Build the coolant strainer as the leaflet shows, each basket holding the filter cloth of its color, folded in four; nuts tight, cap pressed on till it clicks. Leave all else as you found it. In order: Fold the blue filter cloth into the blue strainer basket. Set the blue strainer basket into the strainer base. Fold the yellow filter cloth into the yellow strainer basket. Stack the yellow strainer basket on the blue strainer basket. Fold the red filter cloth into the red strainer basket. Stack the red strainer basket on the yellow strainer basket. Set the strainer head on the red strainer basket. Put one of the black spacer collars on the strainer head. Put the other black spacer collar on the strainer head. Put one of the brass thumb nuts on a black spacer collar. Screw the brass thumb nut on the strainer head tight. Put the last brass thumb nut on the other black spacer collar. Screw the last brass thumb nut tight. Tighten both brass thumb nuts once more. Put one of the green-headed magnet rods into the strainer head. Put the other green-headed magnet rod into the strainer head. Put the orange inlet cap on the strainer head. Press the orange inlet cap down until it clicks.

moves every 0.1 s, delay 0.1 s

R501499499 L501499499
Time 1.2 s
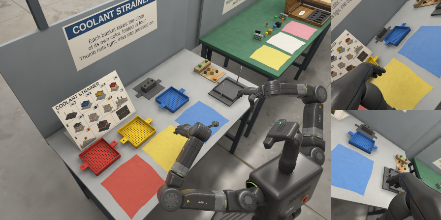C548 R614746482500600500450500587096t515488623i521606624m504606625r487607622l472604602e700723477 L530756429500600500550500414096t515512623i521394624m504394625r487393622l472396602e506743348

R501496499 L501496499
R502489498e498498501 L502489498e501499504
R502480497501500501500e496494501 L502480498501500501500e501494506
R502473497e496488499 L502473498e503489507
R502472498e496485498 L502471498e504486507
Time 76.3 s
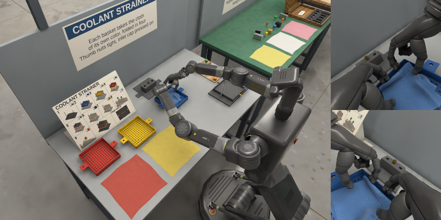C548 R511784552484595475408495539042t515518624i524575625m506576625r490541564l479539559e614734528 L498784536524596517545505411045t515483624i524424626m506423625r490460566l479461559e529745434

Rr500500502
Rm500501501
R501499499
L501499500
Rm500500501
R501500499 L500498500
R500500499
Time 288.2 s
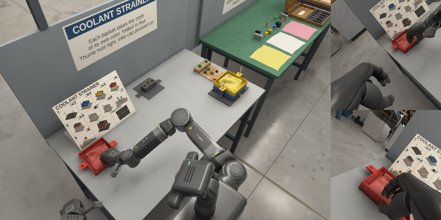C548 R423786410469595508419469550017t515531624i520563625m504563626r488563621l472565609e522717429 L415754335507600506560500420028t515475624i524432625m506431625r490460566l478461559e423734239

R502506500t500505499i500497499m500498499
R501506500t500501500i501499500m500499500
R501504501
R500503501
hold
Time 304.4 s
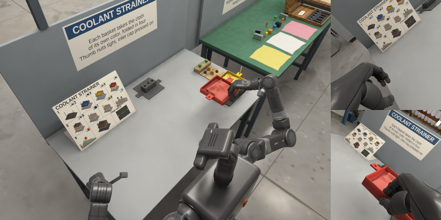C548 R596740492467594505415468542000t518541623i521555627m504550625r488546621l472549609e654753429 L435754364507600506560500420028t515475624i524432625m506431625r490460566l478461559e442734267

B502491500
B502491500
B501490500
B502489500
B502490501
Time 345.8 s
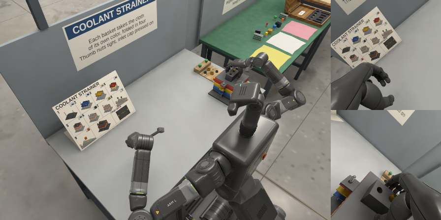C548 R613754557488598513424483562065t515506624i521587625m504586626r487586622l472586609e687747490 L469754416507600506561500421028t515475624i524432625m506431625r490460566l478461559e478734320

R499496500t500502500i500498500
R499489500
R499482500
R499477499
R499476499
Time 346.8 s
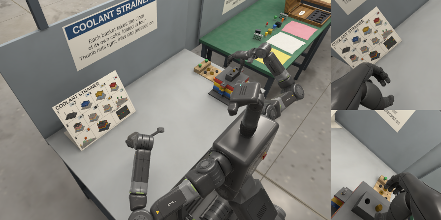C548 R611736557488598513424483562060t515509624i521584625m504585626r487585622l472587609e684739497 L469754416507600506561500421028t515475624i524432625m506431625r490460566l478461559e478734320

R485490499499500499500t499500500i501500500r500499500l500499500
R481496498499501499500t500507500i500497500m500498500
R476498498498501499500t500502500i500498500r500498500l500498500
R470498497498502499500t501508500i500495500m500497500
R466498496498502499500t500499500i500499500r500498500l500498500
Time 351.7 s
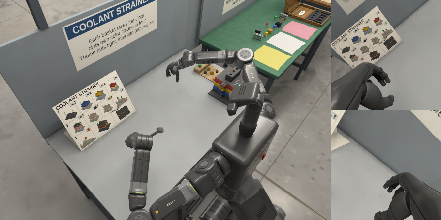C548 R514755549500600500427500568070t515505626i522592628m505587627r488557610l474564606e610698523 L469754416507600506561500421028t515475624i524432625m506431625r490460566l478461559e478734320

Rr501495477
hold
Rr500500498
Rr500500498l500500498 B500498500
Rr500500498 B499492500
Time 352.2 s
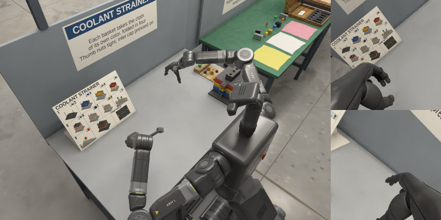C548 R514755549500600500427500568096t515488623i524606624m507606625r490539571l479538563e610698523 L469754416507600506561500421028t515475624i524432625m506431625r490460566l478461559e478734320

Rr500500498l500500498 B497482500
R504499501500500500500r500500498l500500498 B495471500
R505499502 B494461500
Rr500501499 B493452499
Rr500501499l500501499 B492445499
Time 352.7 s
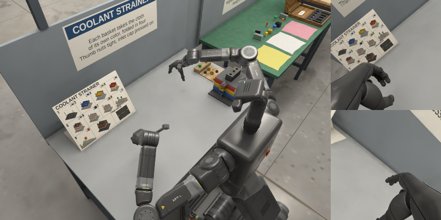C548 R523754556500600500427500568096t515488623i524606624m507606625r490539568l479538561e620698530 L477755423507600506561500421028t515475624i524432625m506431625r490460566l478461559e486734328

B491439500
B490436500
B489433500
B489433499
B490435499
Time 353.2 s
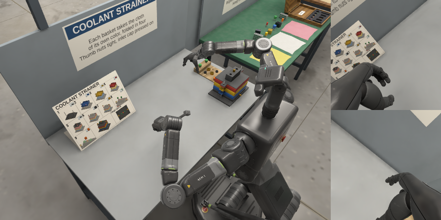C548 R548754576500600500427500568096t515488623i524606624m507606625r490540567l479539560e645697550 L503755444507600506561500420028t515475624i524432625m506431625r490460566l478461559e512734348

B491436499
B491440500
B492448500
B493456500
B495465500
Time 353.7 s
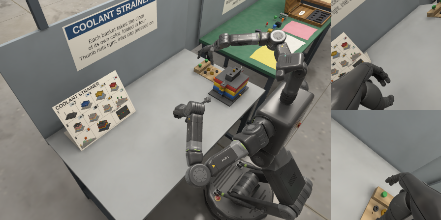C548 R575755597500600500427500569096t515488623i524606624m507606625r490540567l479539560e671697570 L529754465507600505560500420028t515475624i524432625m506431625r490460566l478461559e538734368

B496475500
B498486500
hold
hold
hold
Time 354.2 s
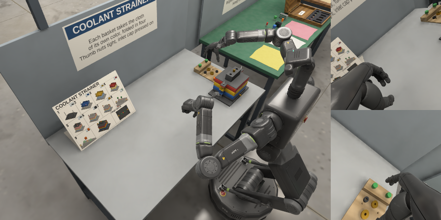C548 R584755604500600500427500569096t515488623i524606624m507606625r490540567l479539560e680697577 L538754472507600505560500420028t515475624i524432625m506431625r490460566l478461559e547734375

hold
hold
R505501502t500502500i500499500m500498500
R507504502t500507501i500493501m500492500
R509506503t500512501i500488501m500487500
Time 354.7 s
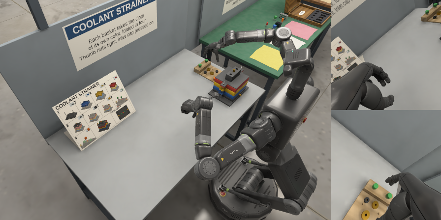C548 R584755604500600500427500569096t515488623i524605624m507606625r490540567l479539560e680698577 L538754471507600506560500420028t515475624i524432625m506431625r490460566l478461559e546734375

R509506503t500514501i500486500m500487500
R509506503i500488500m500488500
R509507503t500507500i500489500m500488500
R509508503t500506500i500487500m500488500
R510509503t500509500i500488500m500488500
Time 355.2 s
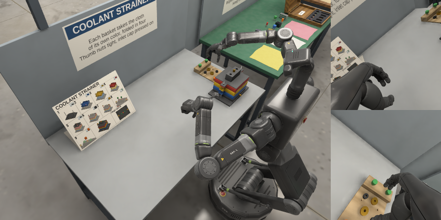C548 R588758606500600500427500569068t515504624i524587625m507588625r490540567l479539560e684699578 L538754471507600506560500420028t515475624i524432625m506431625r490460566l478461559e547734375

R510509503t500511500i500489500m500489500
R511510504t500511500i500495500m500495500
R510510504t500510500i500497500m500496500
R510511504t500502500i500497500m500498500r500500499
R510512503i500499500
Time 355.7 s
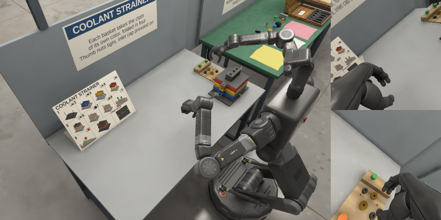C548 R592763607500600500427500569041t515518625i524573625m507574625r490540567l479539560e688702579 L538754471507600506560500420028t515475624i524432625m506431625r490460566l478461559e547734375

R510512503t500501500i500499500
R509512502t500508499i500498500m500497500r500501499l500500499
R508512502t500503500i500501500m499500500r500501500l501500500e504503501
R508512502m500501500e505501500
R507512502m500501500r500500501
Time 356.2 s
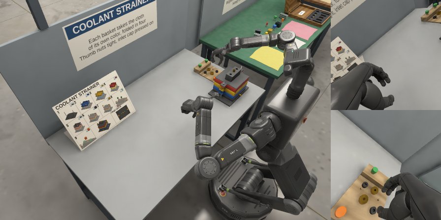C548 R596770609500600500427500569032t515523624i524570625m506571625r490540565l479539559e691705580 L538754471507600506560500420028t515475624i524432625m506431625r490460566l478461559e547734375

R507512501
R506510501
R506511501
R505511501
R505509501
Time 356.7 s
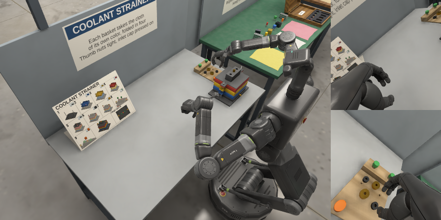C548 R599776610500600500427500569036t515521625i524572625m506572625r490540566l479539560e692707580 L538754471507600506560500420028t515475624i524432625m506431625r490460566l478461559e546734375

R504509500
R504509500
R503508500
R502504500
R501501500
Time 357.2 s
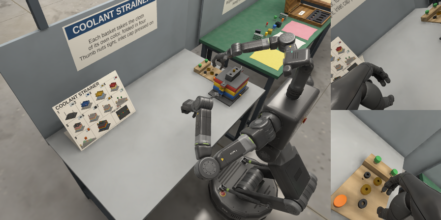C548 R601781610500600500427500569036t515521625i524572625m506572625r490540566l479539560e693709581 L538754471507600506560500420028t515475624i524432625m506431625r490460566l478461559e546734375

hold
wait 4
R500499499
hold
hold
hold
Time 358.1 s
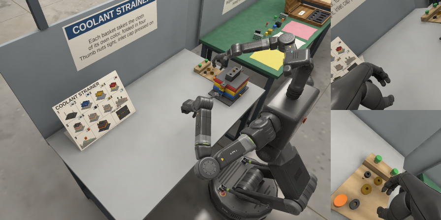C548 R601782610500600500427500569036t515521625i524572625m506572625r490540566l479539560e693710581 L538754471507600506560500420028t515475624i524432625m506431625r490460566l478461559e546734375

R501498498500496501500t500501500i500499500
R500497497499493501500
R500497496499491501500i500498500m500499500
R499497495499490501500t500502500i500498500m500498500
R500498494499488502500t500505499r500500499
R500498494498487502500t500502500i500498500r499500500
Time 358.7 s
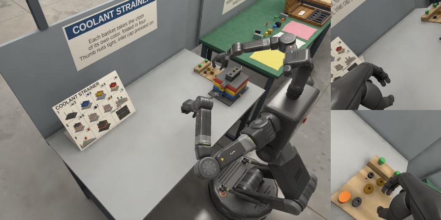C548 R600781609499600499420500560033t515522625i524571625m506571625r490540566l479539560e695710581 L538754471507600506560500420028t515475624i524432625m506431625r490460566l478461559e546734375

R500499493498486502500t500503500m500499500r500500499e505501500
R499498492499486502500t501506499i500496499m500497499r500500498l500500498
R499498491499485502500t500501500i500499500m500499500r501500500l499500500
R499499490498485501500t500504499i500497500m500498500r500500499l500500499
R499500489498484501500t499498501i500500501r500500501l500500501
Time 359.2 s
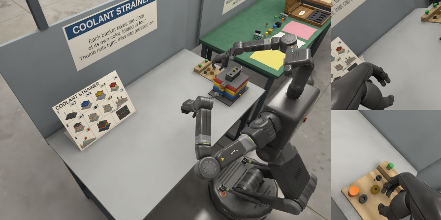C548 R600781605497600496408498539024t516529624i524567625m506568625r490540565l479539559e697712581 L538754471507600506560500420028t515475624i524432625m506431625r490460566l478461559e547734375

R499500489498485501500t500502500i500499500
R500502489498486501500t500497500i500501500
R499503489498487501500t500498500
R499505489499487501500
R499506489499488500500
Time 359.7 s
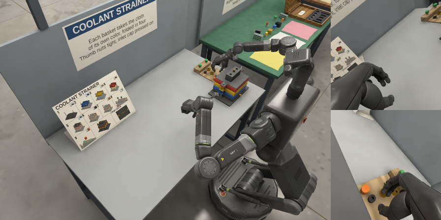C548 R599782600497600492401498516025t515527624i524567625m506568625r490540566l479539559e697717581 L538754471507600506560500420028t515475624i524432625m506431625r490460566l478461559e547734375

R500506489499489500500
R500505491499491500500
R500504494499495501500
hold
hold
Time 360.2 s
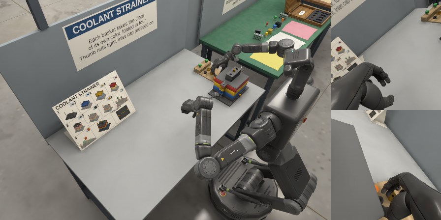C548 R598785595498599490400497499026t515526624i524567625m506568625r490540566l479539559e696721582 L538754471507600506560500420028t515475624i524432625m506431625r490460566l478461559e547734375

R501499500500500500500
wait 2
R501501499
R501503499
R501505499
R501505500
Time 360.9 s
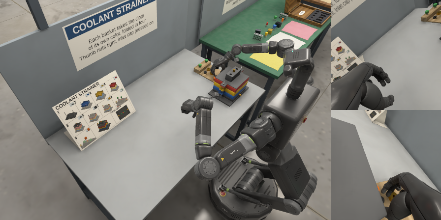C548 R598786595497599489400497499026t515526624i524567625m506568625r490540566l479539559e696721582 L538754471507600506560500420028t515475624i524432625m506431625r490460566l478461559e546734375

R500505500
R500506500
R501506499
R501505499e498499500
R501503499
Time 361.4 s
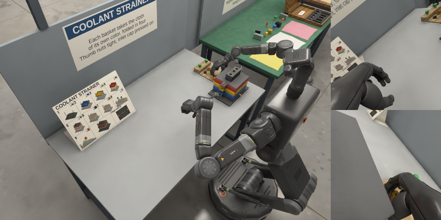C548 R598789595497599489400497499026t515526624i524567625m506568625r490540566l479539559e696723582 L538754471507600506560500420028t515475624i524432625m506431625r490460566l478461559e546734375

R501503500
hold
hold
hold
Rt500504500i500495500m500496500
hold
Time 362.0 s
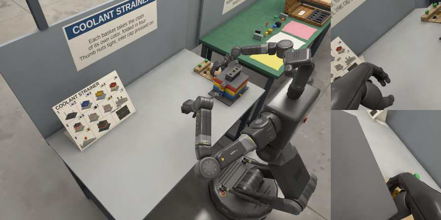C548 R598789595497599490400497499026t515526624i524567625m506567625r490540566l479539559e695722582 L538754471507600506560500420028t515475624i524432625m506431625r490460566l478461559e547734375

Ri500495500m500496500
Rt500505500i500495500m500496500
Rt500505500i500495500m500496500
Rt500505500i500494500m500496500
Ri500498500m500496501
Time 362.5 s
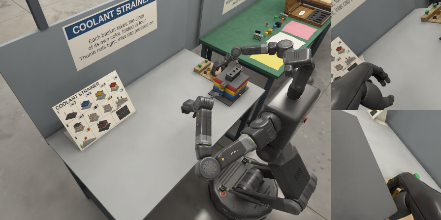C548 R598789595498599490400497499017t515528625i524560626m506561625r490540566l479539559e695722582 L538754471507600506560500420028t515475624i524432625m506431625r490460566l478461559e547734375

Rt500502499i500500499m500496500
Rt500505499i499497499m500499500
Rt500511497i499494498m500498498r500500499l500500499
Rt501517496i499492498m500497498r500500497l501500497
Rt501519494i499492497m500495497
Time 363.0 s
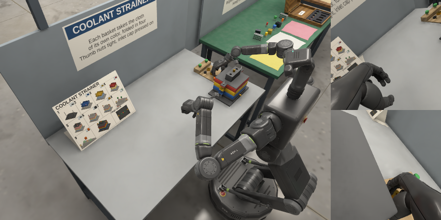C548 R598789595497599490400497499015t515528625i524558625m506559625r490540565l478539559e695722582 L538754471507600506560500420028t515475624i524432625m506431625r490460566l478461559e547734375

Rt502518495m499494497r500500497
Rm499493497r500500497l501500498
Rt502516496i498492498l500500498
Rr500500497l500500498
Rr500500497l500500498
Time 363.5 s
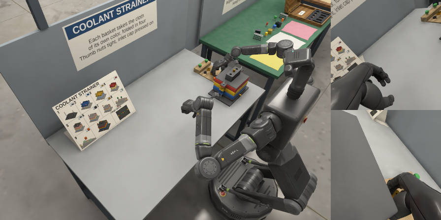C548 R598789595497599490400497499013t515530624i524557626m506559625r490540561l479539555e695722582 L538754471507600506560500420028t515475624i524432625m506431625r490460566l478461559e547734375

hold
Rr500501498l500501498
R500502500
R500497500
R500492500i498492497r499501499l500501499
R500486500500500500500
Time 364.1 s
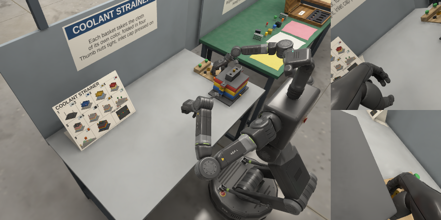C548 R598789595498599489400498499013t515530625i524557626m506559625r491541558l479540552e695722582 L538754471507600506560500420028t515475624i524432625m506431625r490460566l478461559e547734375

R500483500
R501481500t502512497i499494498m500495498r500501499l500501499
R502480501
R504479502r500501499
R504478503r500501499
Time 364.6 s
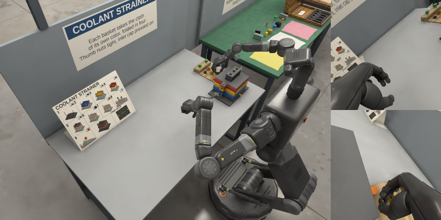C548 R598782595498599489400498499014t515530625i524557626m506559625r490542556l478542551e696719582 L538754471507600506560500420028t515475624i524432625m506431625r490460566l478461559e547734375

R505477503
R505476503e504489499
R505475504e503488499
R506475504
R506476503
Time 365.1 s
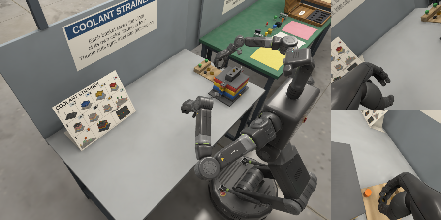C548 R600769597498599490400498499014t515530625i524557626m506559625r490543556l478542551e699715581 L538754471507600506560500420028t515475624i524432625m506431625r490460566l478461559e547734375

R507477502
R507477501
R508478500
R508480499
R509481498
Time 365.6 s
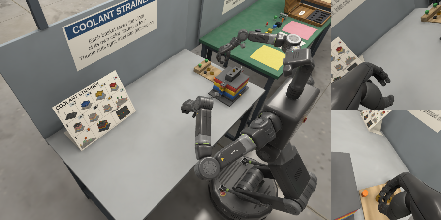C548 R604759598498599490400497499014t515530625i524557626m506559625r490543556l478542551e701712580 L538754471507600506560500420028t515475624i524432625m506431625r490460566l478461559e546734375

R509483498
R508484498
R508485498e506494498
R507486498e505493498
R505491499
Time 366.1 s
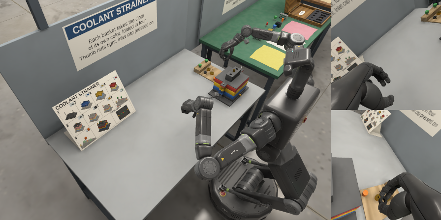C548 R607751597498599490400497499014t515530625i524557626m506559625r490543556l478542551e705709580 L538754471507600506560500420028t515475624i524432625m506431625r490460566l478461559e547734375

hold
R501499500
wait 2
R506497495500502500500
R511494491500505500500
R515492488500507500500
